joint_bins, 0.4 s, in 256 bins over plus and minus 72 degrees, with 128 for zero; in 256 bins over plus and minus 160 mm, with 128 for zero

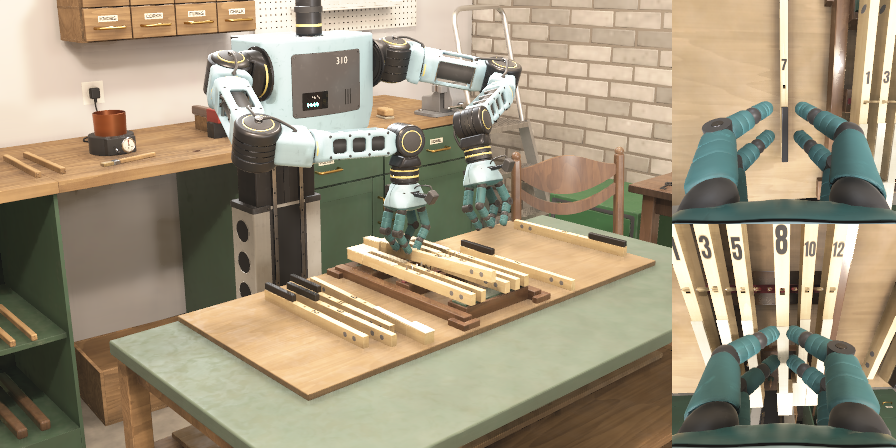R joints 68 25 -85 100 -115 89 -16, 436 -47 90, 6 -3 -100, 1 -100 3, 5, tips 19 -12 130, 19 10 130, -19 10 130, -19 -12 130. L joints 74 55 -93 118 -123 70 -20, 471 173 106, 33 -6 -94, 0 -100 6, 22, tips 19 19 131, 19 -19 131, -19 -19 132, -19 19 131. Torso joints 766. Base. Camera 1696 -1213 652, -76 59 -29, 62 78 -2

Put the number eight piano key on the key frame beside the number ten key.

127 128 127 127 127 126 128 0 128 128 128 128 128 128 128 128 128 128 128 128 128 128 128 128 128 128 128 51 128 128 128 128 128 128 128 128 128 128 128 128 128 128 128 128
